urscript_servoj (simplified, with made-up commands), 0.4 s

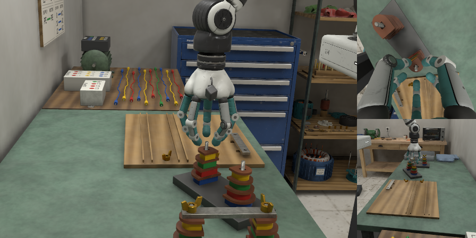R joints -22 35 111 2 34 82, 520 190 130, 0 2 -100, 48 -88 -2, 47, tips 0 -31 146, 30 -10 147, 19 26 147, -19 26 147, -31 -10 147. Torso joints 763. Base. Camera 671 1071 451, -9 -95 -31, -100 9 4
servoj([-0.3798, 0.6134, 1.9337, 0.0366, 0.5873, 1.4236])
rq_move(179)
set_thumb([0.000, -0.031, 0.146])
set_index([0.030, -0.010, 0.147])
set_middle([0.019, 0.026, 0.147])
set_ring([-0.019, 0.026, 0.147])
set_little([-0.031, -0.010, 0.147])
set_torso([0.763])
set_base([0.000, 0.000, 0.0000])

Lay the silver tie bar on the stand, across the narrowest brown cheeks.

servoj([-0.3810, 0.5805, 1.9358, 0.0349, 0.6197, 1.4269])
rq_move(178)
set_index([0.031, -0.010, 0.147])
set_middle([0.019, 0.027, 0.147])
set_ring([-0.019, 0.027, 0.147])
set_base([0.000, 0.000, -0.0002])
